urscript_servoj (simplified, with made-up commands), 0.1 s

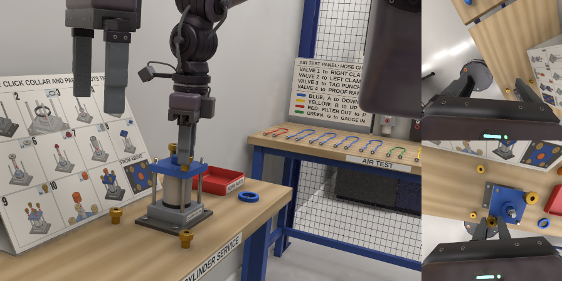R joints 104 16 -114 99 -68 10 155, 447 -32 144, 0 0 -100, 29 -96 0, 24. L joints 141 60 -128 124 -84 23 27, 392 273 287, 0 0 -100, 86 -50 0, 110. Torso joints 786. Base. Camera 26 678 358, 45 -87 -21, -88 -48 8
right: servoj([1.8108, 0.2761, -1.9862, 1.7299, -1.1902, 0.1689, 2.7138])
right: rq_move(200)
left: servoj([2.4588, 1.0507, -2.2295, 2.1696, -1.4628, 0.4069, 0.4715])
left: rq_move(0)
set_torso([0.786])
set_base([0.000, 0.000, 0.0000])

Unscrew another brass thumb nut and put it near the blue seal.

right: servoj([1.8159, 0.2729, -1.9920, 1.7295, -1.1848, 0.1738, 2.6593])
right: rq_move(255)
set_base([0.000, 0.000, 0.0002])
